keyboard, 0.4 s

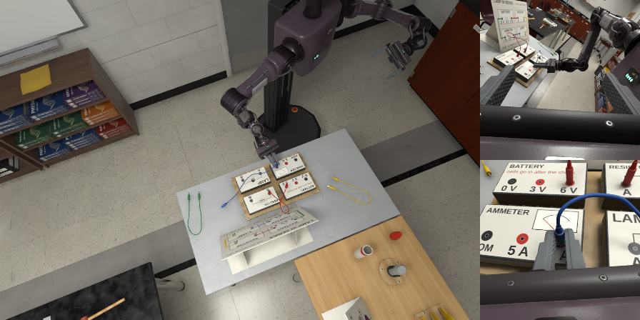R 77 1374 621, 45 52 -73, -85 0 -52, 11. L 570 1046 949, -83 7 -55, -52 -43 74, 110. Base. Camera 1437, -7 90 43, 100 8 0

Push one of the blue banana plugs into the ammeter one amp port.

R> z25
